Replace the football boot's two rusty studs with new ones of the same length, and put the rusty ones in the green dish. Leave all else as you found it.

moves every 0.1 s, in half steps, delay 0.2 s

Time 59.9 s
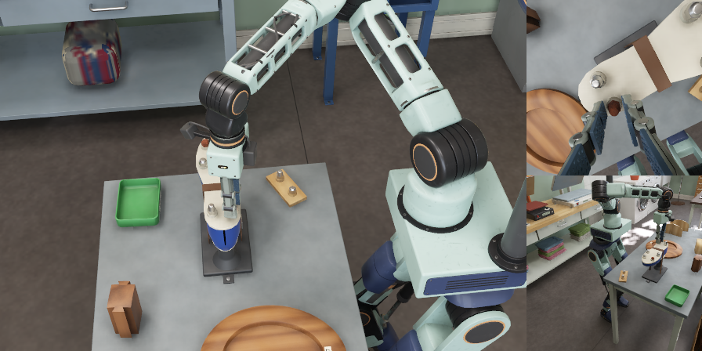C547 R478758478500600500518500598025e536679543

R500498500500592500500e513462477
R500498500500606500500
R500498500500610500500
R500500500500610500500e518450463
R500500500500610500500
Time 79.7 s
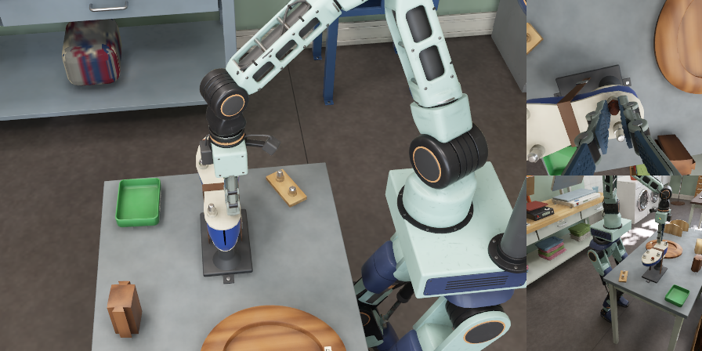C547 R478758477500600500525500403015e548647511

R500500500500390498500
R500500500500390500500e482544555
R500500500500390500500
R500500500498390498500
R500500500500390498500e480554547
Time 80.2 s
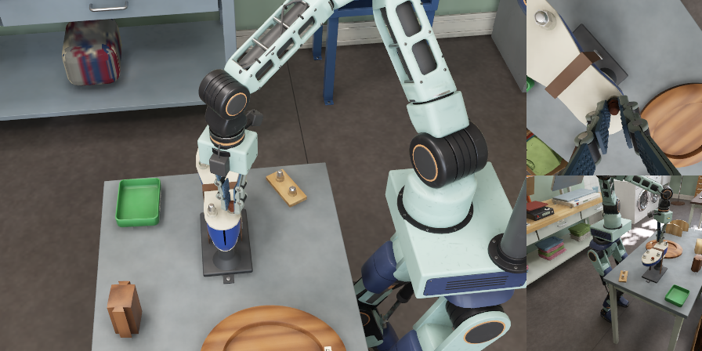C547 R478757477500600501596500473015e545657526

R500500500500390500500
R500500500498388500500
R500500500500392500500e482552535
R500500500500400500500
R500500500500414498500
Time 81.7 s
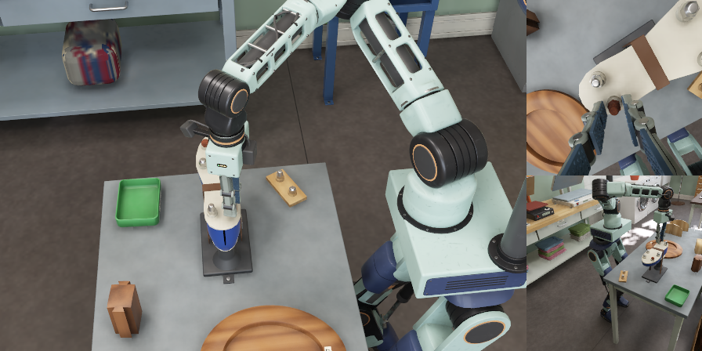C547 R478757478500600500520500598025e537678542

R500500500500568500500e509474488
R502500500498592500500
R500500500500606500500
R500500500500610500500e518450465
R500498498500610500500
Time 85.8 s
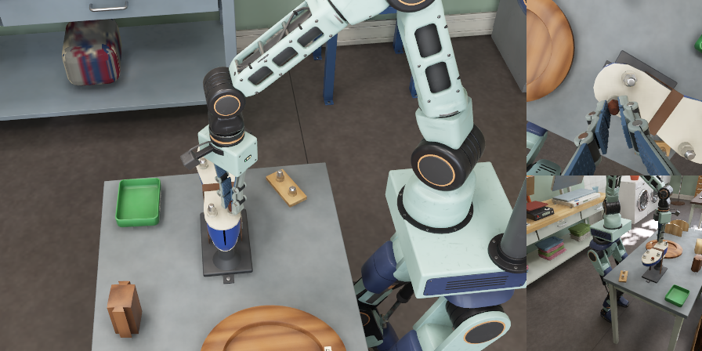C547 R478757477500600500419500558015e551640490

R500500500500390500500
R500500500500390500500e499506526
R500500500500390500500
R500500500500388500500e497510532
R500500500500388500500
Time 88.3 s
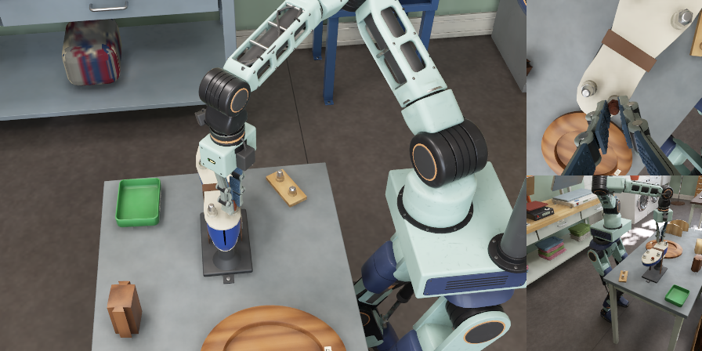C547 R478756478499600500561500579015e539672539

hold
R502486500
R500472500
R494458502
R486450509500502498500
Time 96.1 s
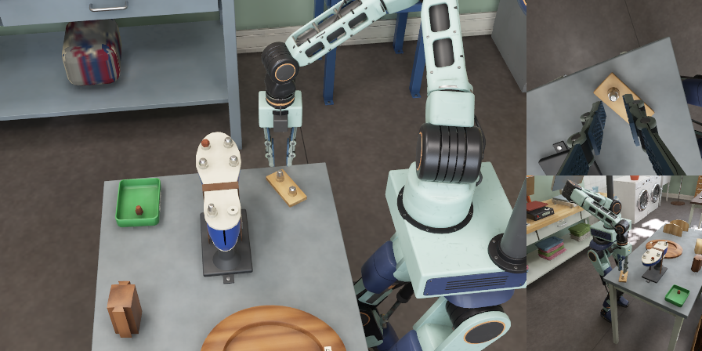C547 R503791541500600500600500500028e580681557

R498542502500498500500e491526514
R498544502500496502500e489530515
R498538500e488522511
R500526498502498500500e490514506
R500514500e494508502
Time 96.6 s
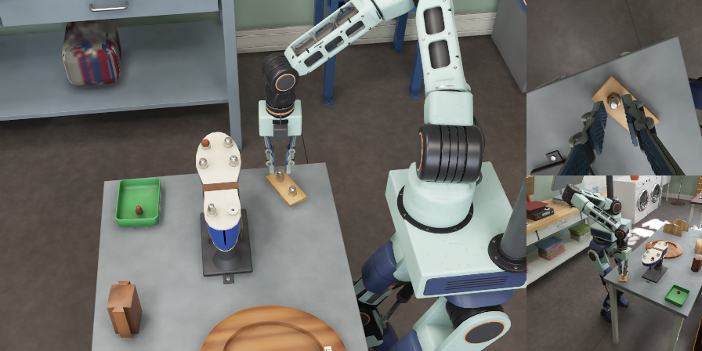C547 R503799541500600500600500501025e577686559

hold
hold
R500500500
R500500500500500500486
hold
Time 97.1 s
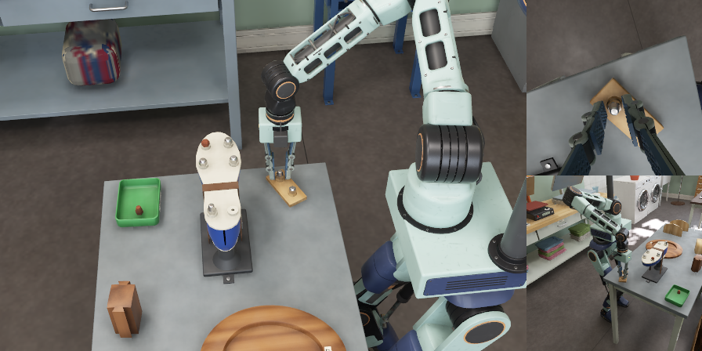C547 R503803541500600501600500502025e576688560

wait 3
R500500500500500500495
hold
hold
R500488500
R500470500
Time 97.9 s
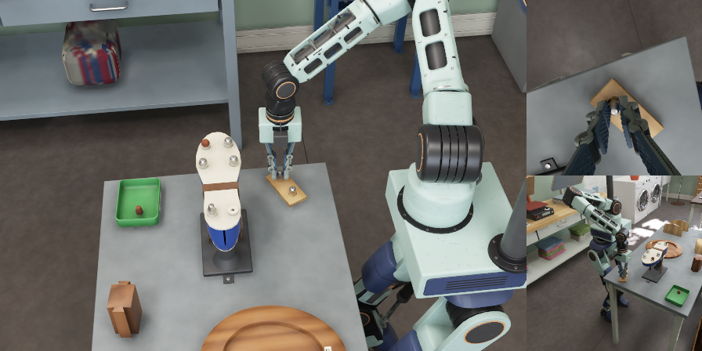C547 R503803541500600501600500502015e576688560

R502448500500496500500
R500428500500492500500e525468485
R498404496498480500500e529464481
R496384492498466498500e531460477
R493376478500454498500e521464477
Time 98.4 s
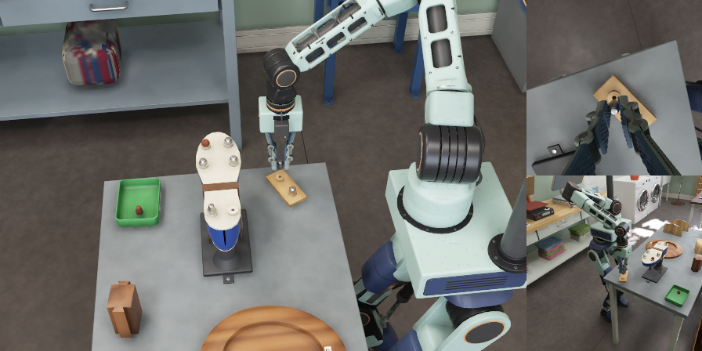C547 R503792541499600501600501505015e580682557

R486380463500444498500e509470482
R478388445500438498500e489476484
R471402427498438498500
R462422408498438498500
R457438394500438498500
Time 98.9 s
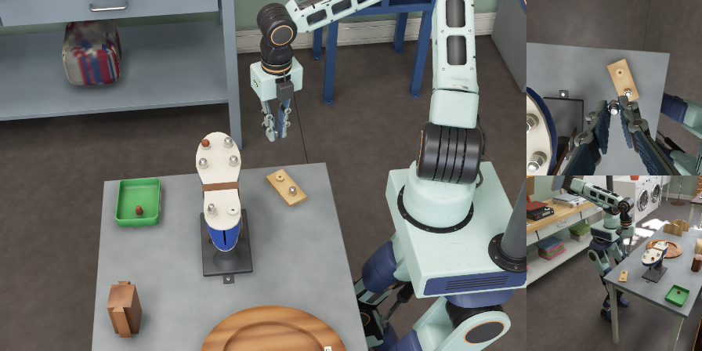C547 R500760533499600501588500548015e584673551

R455458384500438500500
R453470378498438500500
R451478380498440500500e397506483
R453484384498440500500
R457494392498442500500
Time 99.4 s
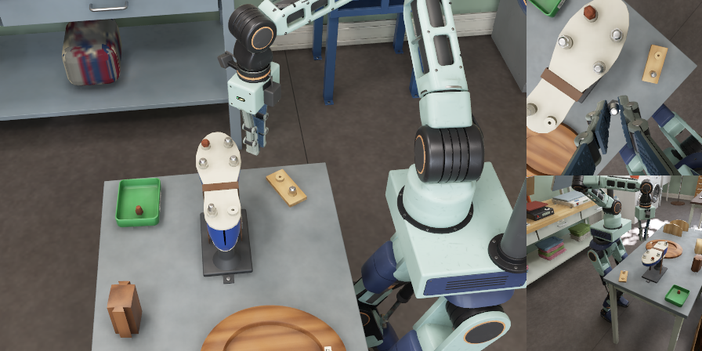C547 R488745505500600501547499588015e565669547

R466506409498450502500
R477522439498462502500
R489530470498478502500
R496520490498490500500
hold
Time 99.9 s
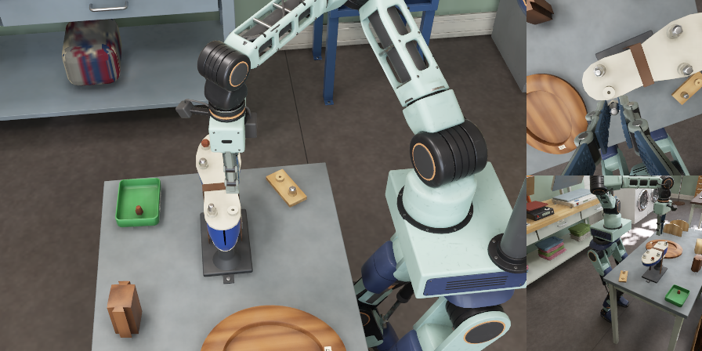C547 R478745479500600501500499600015e541672540

hold
hold
hold
R500518502
R502532502
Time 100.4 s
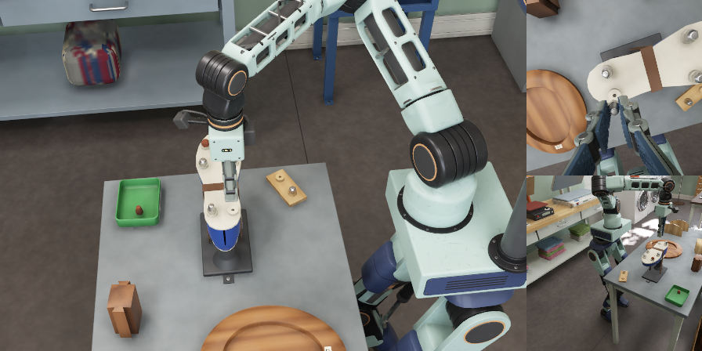C547 R478747477500600500495500600015e539673540

R502538502
R502534500
R502522500
hold
hold
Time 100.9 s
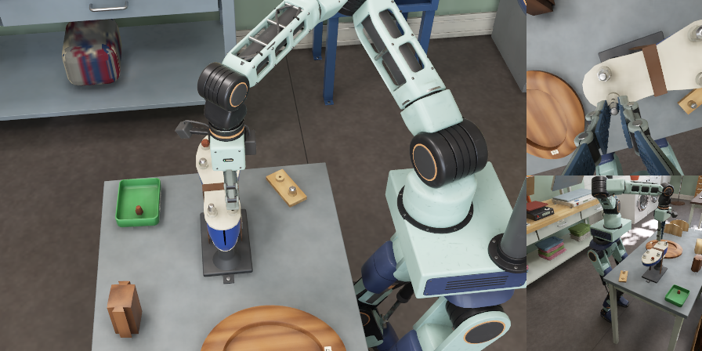C547 R478755478500600500496500600015e538676541

hold
hold
R500502500
R498504500
R498508500
R500508502e498508506
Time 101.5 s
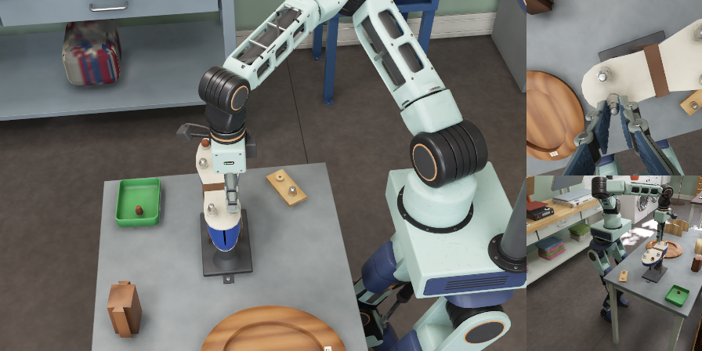C547 R478756478500600500496500600015e538676541

R502508500e498508506
R502508502
R500500502
hold
hold
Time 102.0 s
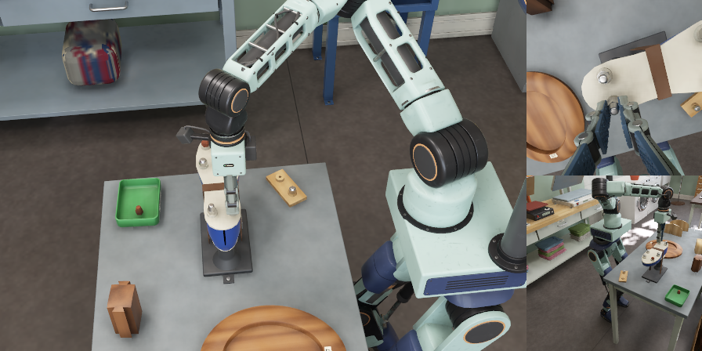C547 R478757478500600500495500600015e537677542

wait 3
R502500502500524500500
R502500504500552500500
R502502504500580500500
R502502504500600500500
R502504504502608500500e517452467
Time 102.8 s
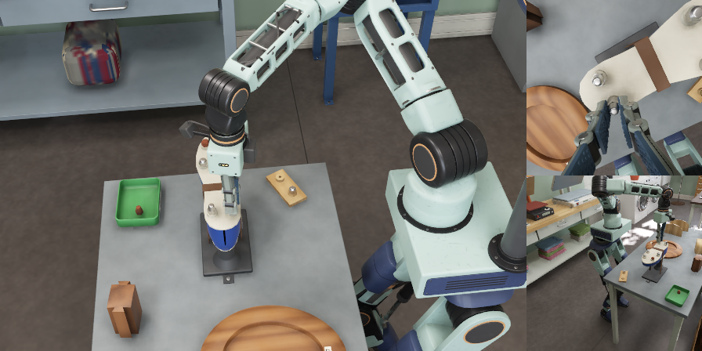C547 R478757478500600499522501598015e538674541

R502504504502612500500
R502504504502612498500
R502504504502614498500
R502504504502612500500e516456451
R502504504500614500500
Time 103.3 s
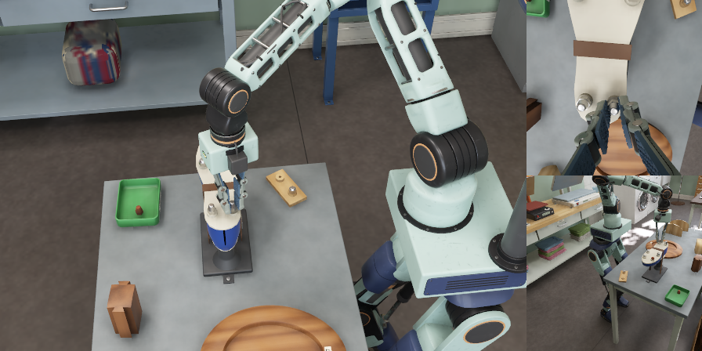C547 R478757477500600499594501534015e543661531

R502504504500614498500
R502504504502612498500
R502504504502612498500e509464444
R502504504502614500500
R502504504502610500500
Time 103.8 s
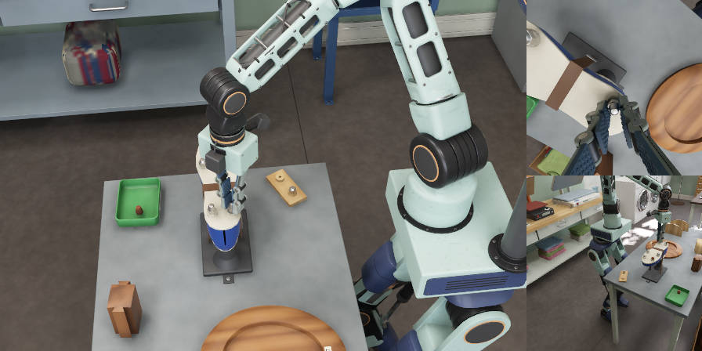C547 R478757477500600499576500435015e547650517

R502504504502612500500e508480452
R502504504500612500500
R502504504500612500500
R502504504500614498500
R502502504500612498500e501490468
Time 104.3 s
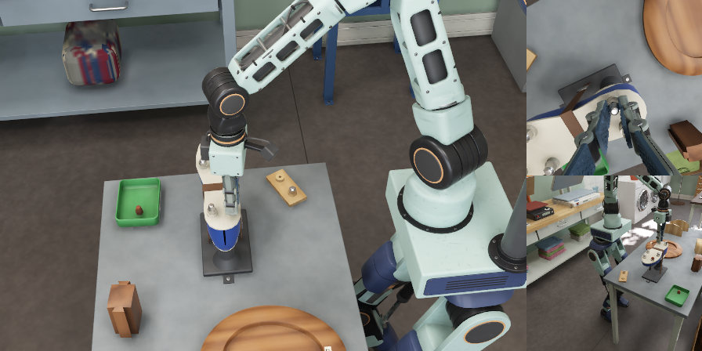C547 R478757478499600499482499402015e550643504

R502502504502614500500
R502500504502610500500
R500500504500612500500
R500498504500610500500e501496482
R500498502500588500500
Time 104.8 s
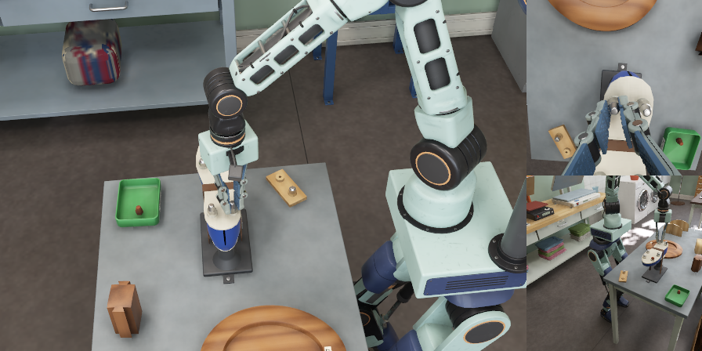C547 R478758478500600500406500466015e551640494

R500498504500566500500
R500494502502536500500
R500492504
hold
hold
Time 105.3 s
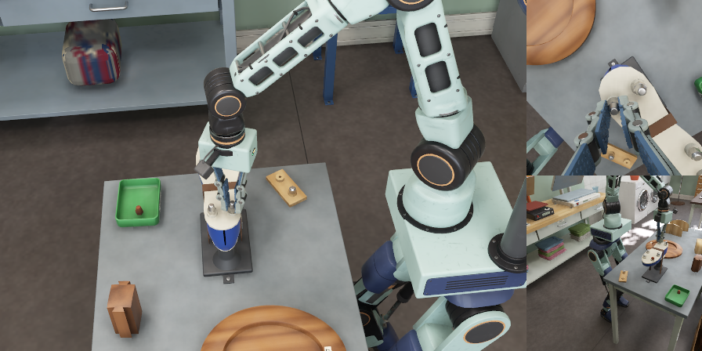C547 R478758477500600500403500526015e551640491

R502500500500500500500
hold
hold
hold
R502500500500500500510
hold
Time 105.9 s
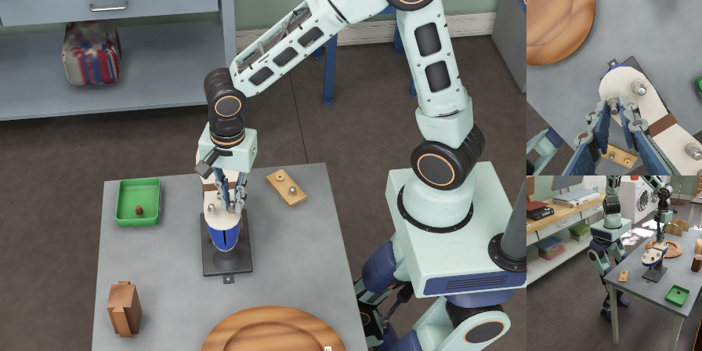C547 R478758477500600500404500526015e551639490

R500498500
hold
R498498500500488500500
R500496502500454500500
R500496502500422500500
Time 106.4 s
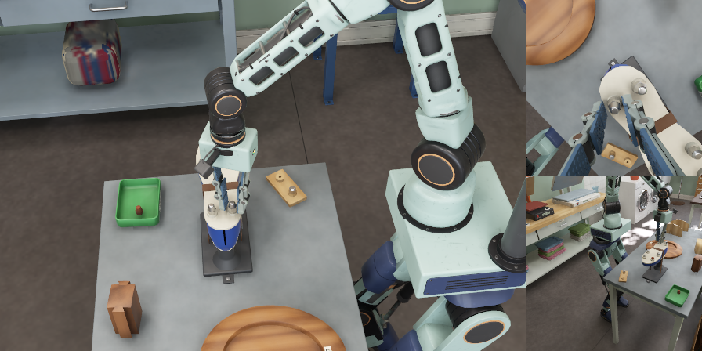C547 R478757478500600500403500525025e551639490

R500498502500402500500
R500500500500394500500e497506524
R500500500502392500500
R500500502502390500500
R500502500500390500500e495510530
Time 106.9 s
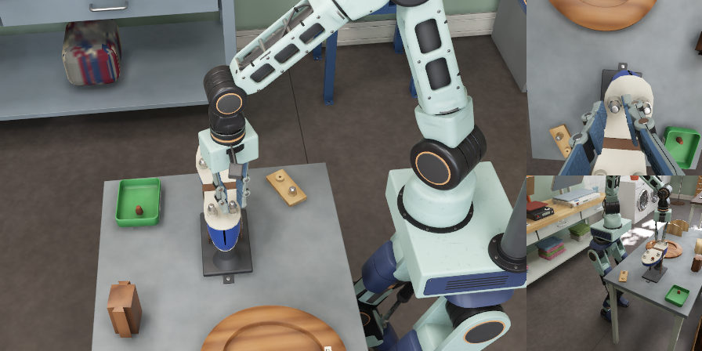C547 R478757478500600500415500447025e551640494

R500502500500390498500
R500500500500390498500
R500500498500392500500e494514540
R500502500500390500500
R500502502500388500500
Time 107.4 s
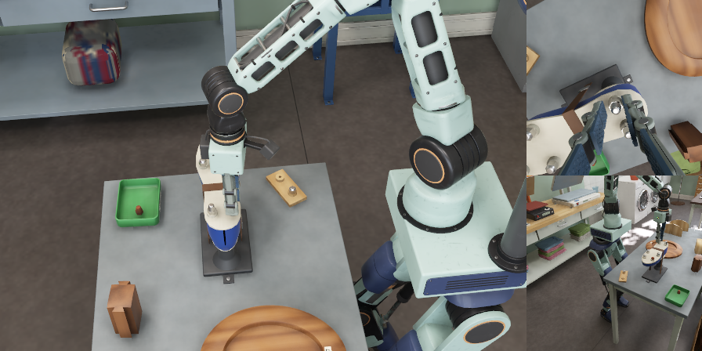C547 R478757478500600500503500400025e550642501

R500502500500388500500e490524552
R500502500500390500500
R500502502500390500500e487534557
R500500500502388500500
R500500500502388500500e484542555
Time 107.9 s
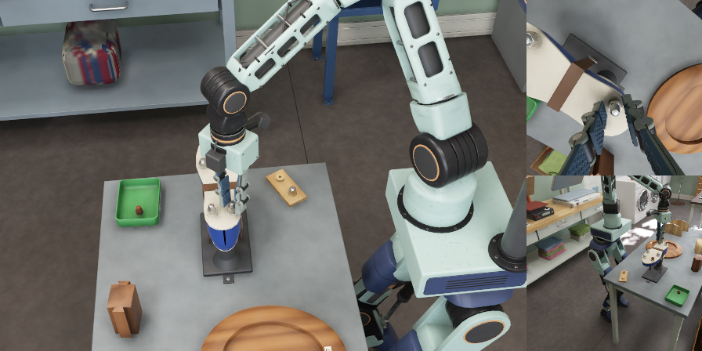C547 R478757478500600500588500452025e548648515

R500502498500390500500
R500502500500388498500
R502502500500388500500
R500502500500388500500e480552547
R500502500500390500500
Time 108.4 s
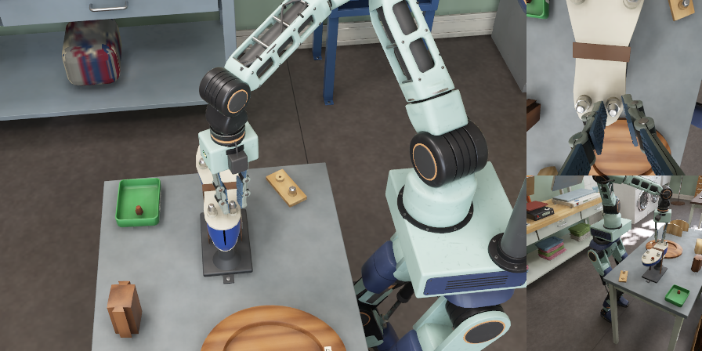C547 R478757478500600500585500553025e544659529

R500502498500390500500
R502502500502394500500e481552531
R500500500502406500500
R500500500500424500500
R500500500500462500500
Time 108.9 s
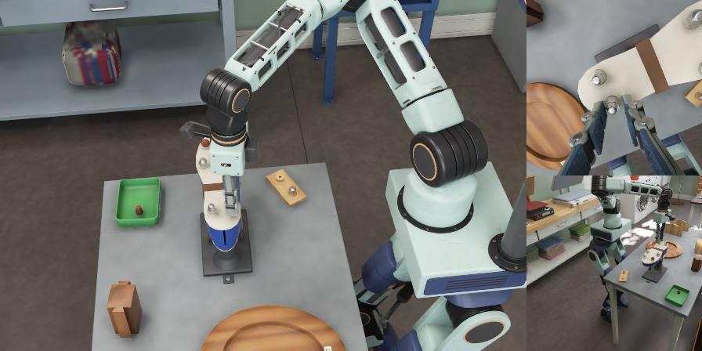C547 R478757478500600500500500600025e539673540

hold
hold
R500500500500500500486
hold
hold
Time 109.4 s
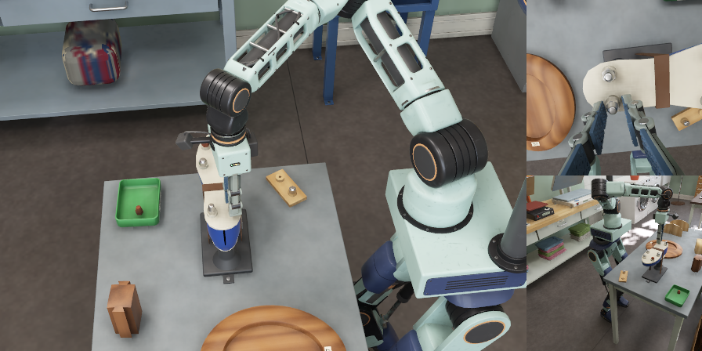C547 R478757478499600500475500597025e538678543

hold
hold
R500500504502500500495
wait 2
R498500504500538500500
R498500504500574500500
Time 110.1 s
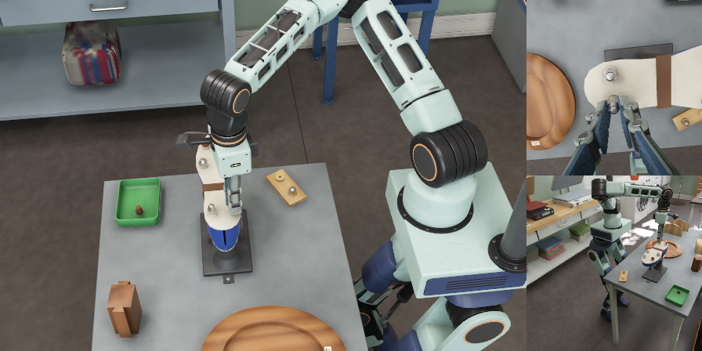C547 R478758478500600500474500597015e537678542

R498500504500596500500e513460475
R498500504502608500500
R498500504502610500500
R498500506500614500500
R498500506500614500500e518452459
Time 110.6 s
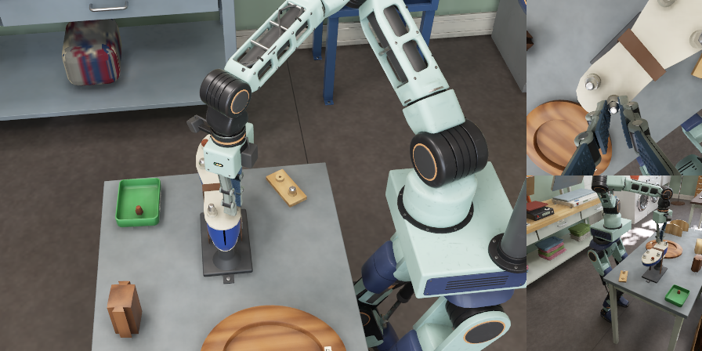C547 R478758477500600500547500588015e540669538

R500500506502608500500
R500500506502584500500
R500500508502554500500
R500500508502540498500
R500500508502538498500
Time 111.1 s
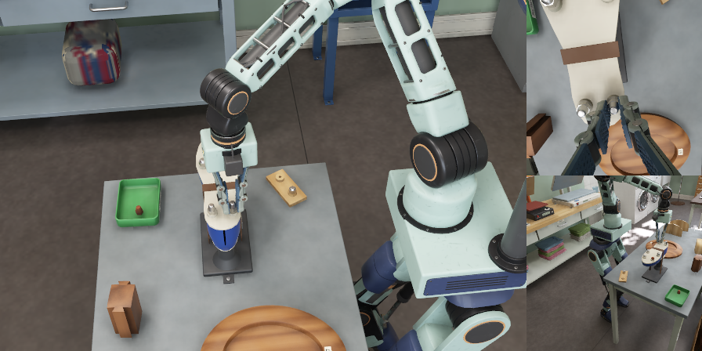C547 R478758477499600499598501518015e545657527

R500500508502538500500e505486484
R502500508502544500500e505486482
R502500508502570500500e508476466
R502500508502598500500e512466449
R502500508502610498500e511466443
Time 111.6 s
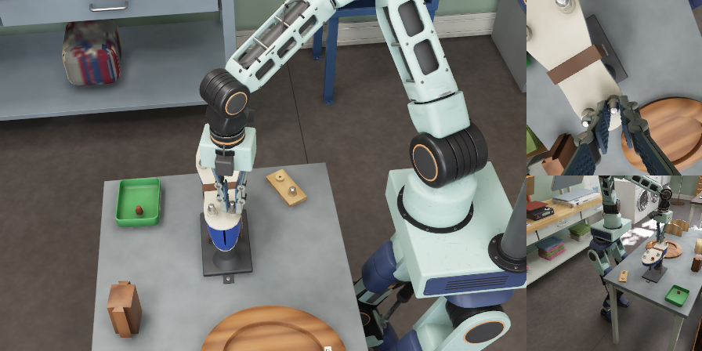C547 R478758477500600499598500479015e546653522

R502500506502614498500e511468441
R502500506502612500500
R504500506502614500500
R504500506502612498500e506482456
R504500504500614498500
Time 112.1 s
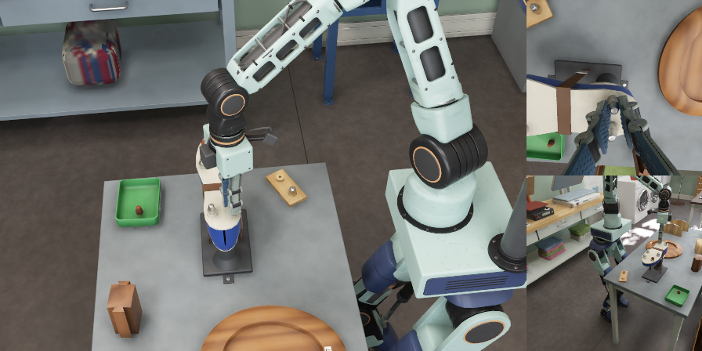C547 R477758477499600499534500406015e549645508

R504500504500612500500
R504500504500612500500
R504500502500614498500e501492474
R502500502500612498500
R502500502500614500500
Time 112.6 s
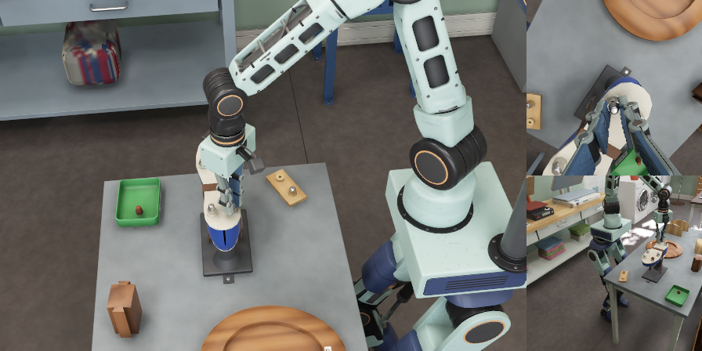C547 R478758478499600500436499424015e550641497

R502500500500610500500
R502500500500602500500
R500500500500584500500e502498490
R500500500500550500500
R500500500500518500500
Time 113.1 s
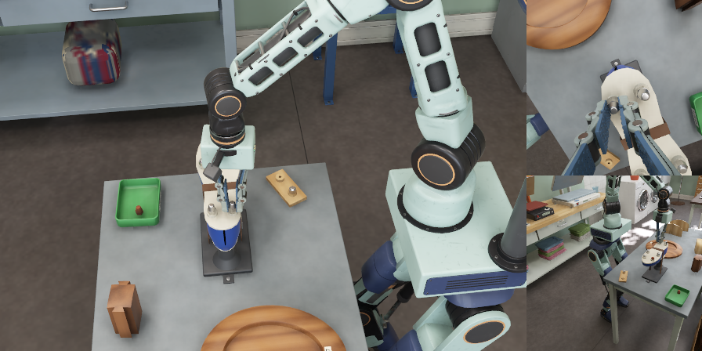C547 R478758478500600500401500513015e550640490

hold
hold
R500500500500500500510
hold
hold
hold
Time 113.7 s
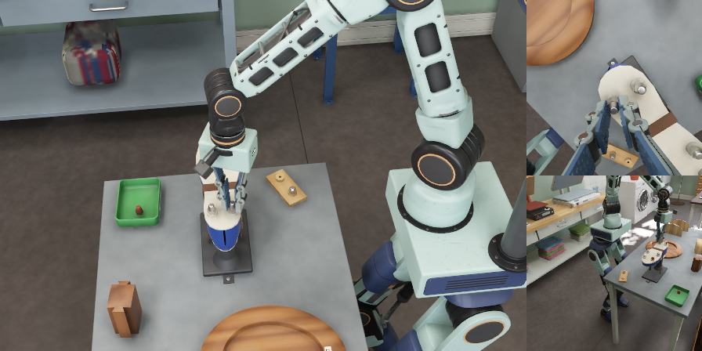C547 R478758478500600500404500527015e550640490

R500500500500480500500
R500500500500446500500
R500500500500418500500
R500500502500402500500e499504522
R500500502500394500500
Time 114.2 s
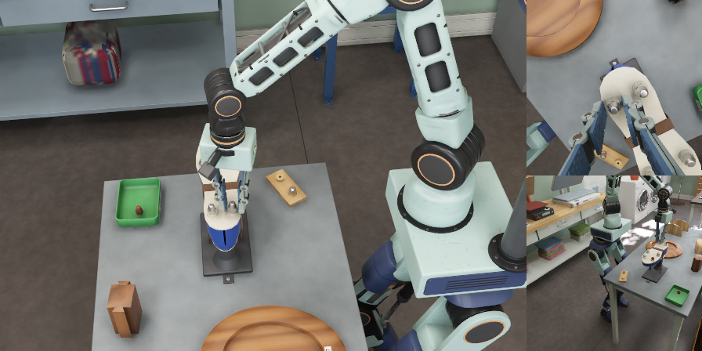C547 R478758478500600500400500509025e550640491

R500500502500388500500
R500500498502390500500e497508526
R500500500502392500500
R500500502500390498500
R500500500500390498500e494512538
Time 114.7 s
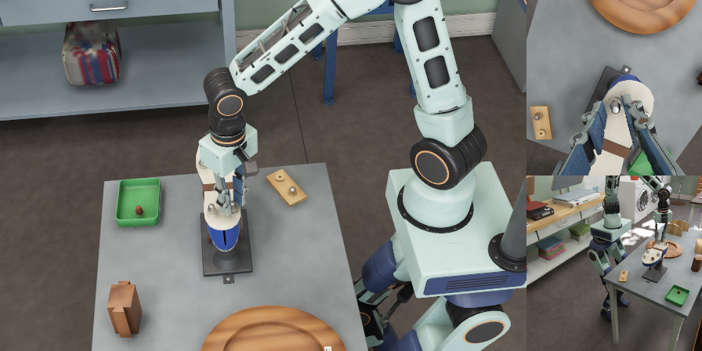C547 R478758478500600500439500421025e550641497

R500500500500390500500
R500500500500392500500e494518544
R500502500500390500500
R500502500500388500500
R502500500500388500500e488530555
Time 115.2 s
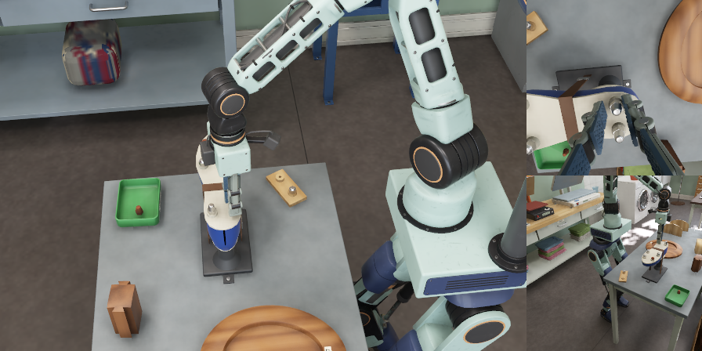C547 R478758478500600500536500407025e549644507

R502500500502390500500
R500502502502390500500
R500502500500388498500e483544557
R500500500500392498500
R500500500500390500500
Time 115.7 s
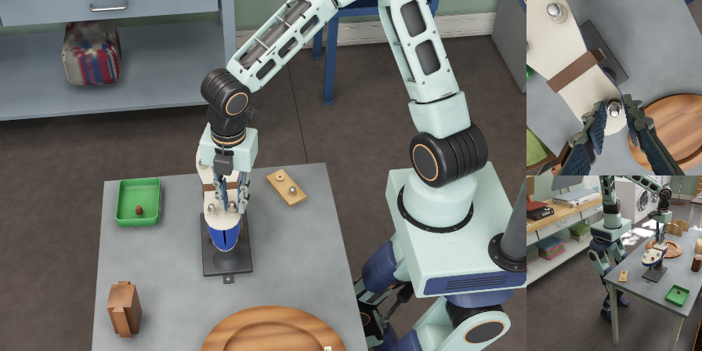C547 R478758478500600500599500486025e546652521

R500500498500388500500e482550549
R500502500500388500500
R498502500500390500500
R500500500500392500500e480552535
R502500500500394500500
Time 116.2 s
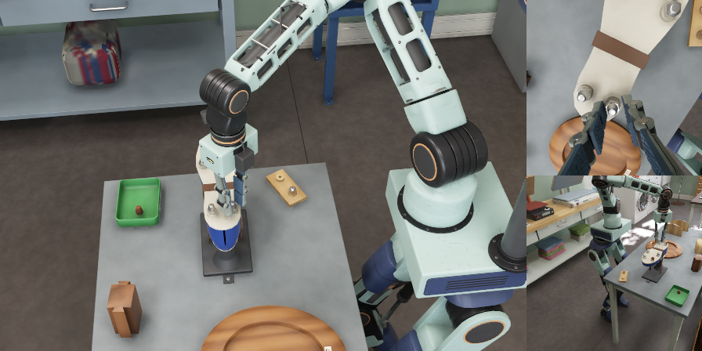C547 R478758478500600500562500579025e542666535

R500502500500408500500
R500502500502432500500
R500500498502468500500
hold
R500500500500500500500
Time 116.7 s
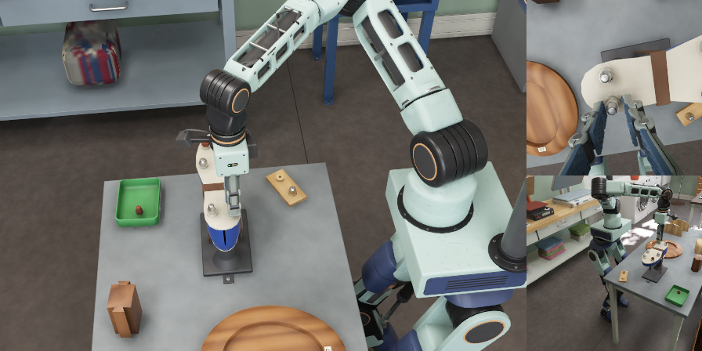C547 R478758478500600500479500598025e538677542

R500500502500500500486
hold
hold
R500500500
hold
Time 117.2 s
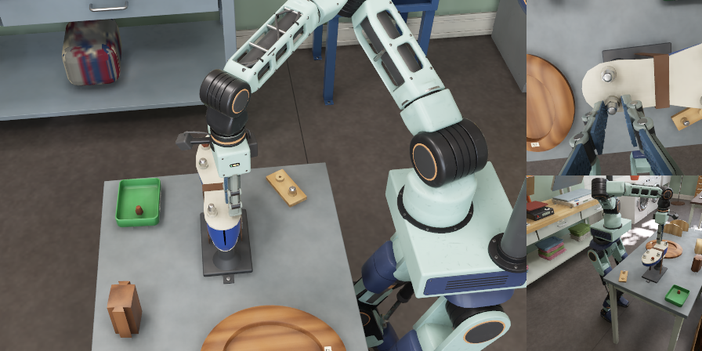C547 R478758478500600500475500597020e538677542

hold
R498500504500500500495
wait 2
R498500504500536500500e504488494
R498500504500574500500
R498500504500598500500
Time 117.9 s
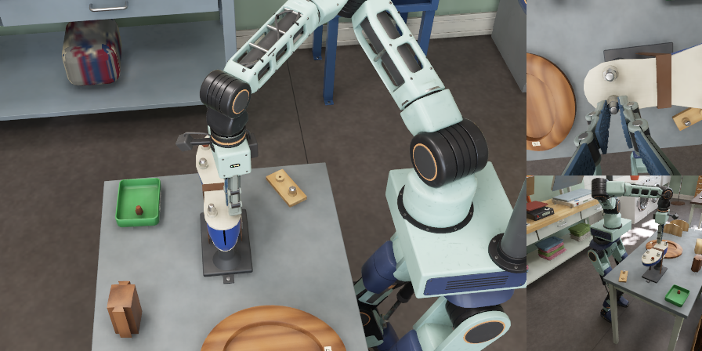C547 R478758478500600500475500597015e537677542

R498500504502608500500e517452469
R498500504502614500500
R498500506502612500500
R498500506502614500500
R498500506502614500500e518452453
